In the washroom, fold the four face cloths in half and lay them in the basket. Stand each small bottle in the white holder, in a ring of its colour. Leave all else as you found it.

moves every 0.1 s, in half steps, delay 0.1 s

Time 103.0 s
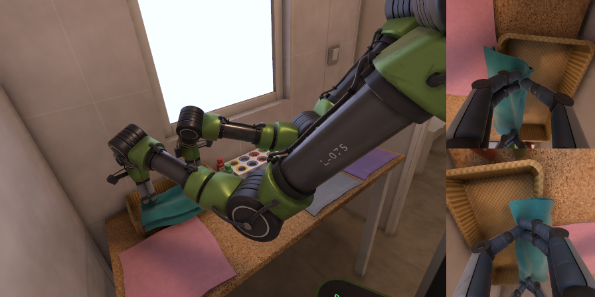C527 R461607407499600500553501415000t500496641i512506644m488506644e556568392 L426607385499600501447499585000t500509641i512494644m488493644e509572328

R490528522503500502500 L490526522503500502500
R491526520 L490526522503500502500
R491526520505500503500 L491526520505500503500
R491526520507500505500 L492526519508500506500
R491526520508500506500 L492526519508500506500
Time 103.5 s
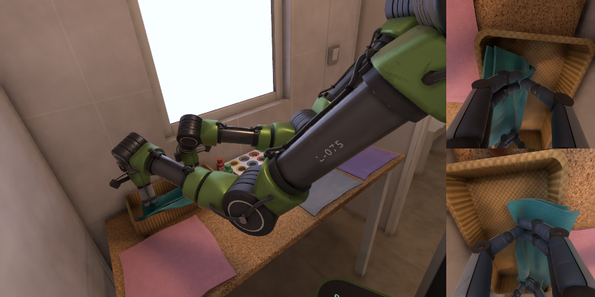C527 R458613412498600503553503415000t500496641i512506644m488506644e555568394 L423613390498600503448496585000t500509641i512494644m488493644e507570329

R492524519508500506500 L492524519508500506500
R492522519508500506500 L492522519508500506500
R492518519508500506500 L492518519508498506500
R491514520508500506500 L492514519508500506500m500515493
R491510520510500507500 L489510519508500506500
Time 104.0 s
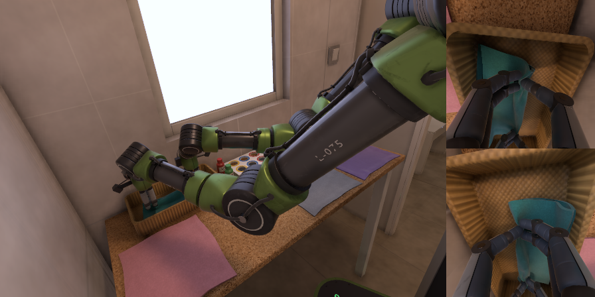C527 R455619416494599509552511415000t500496641i512506644m488506644e555568394 L420619394494599509448489584000t500509641i512494644m488493644e507570330

R491508520510498507500 L488508521510500507500
R491506520508498506500 L490506522510500507500t500482491
R488504521508500506500 L491504520508500506500
R489502519508500506500 L491502520508500506500
R494502513 Li500515493m500516493
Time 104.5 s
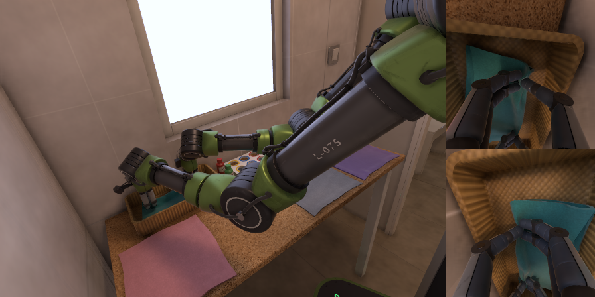C527 R452621421490598515552518417000t500496641i512506644m488506644e554567395 L417621399490598516448481584000t500509641i512494644m488493644e506569331

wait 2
Lm500516492
Lt500481490i500516492
Li500515493
R504498501500502500500t500510495i500490495m500490495 L503498500500500497500t500487495i500510496m500510495
Rt500497501i500501500m500501500 L504496501t500500501i500498500m500498500
